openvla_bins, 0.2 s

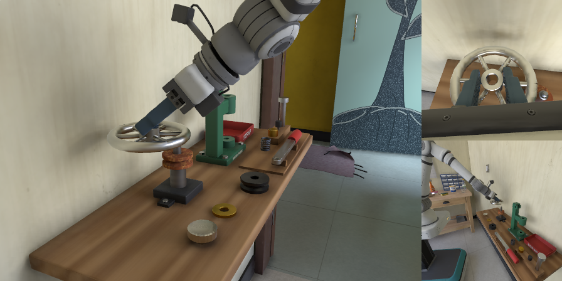R -94 -29 562, -75 56 36, 21 -32 93, 31. Camera 314, 0 -95 -32

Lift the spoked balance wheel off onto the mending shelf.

117 160 115 128 122 127 0
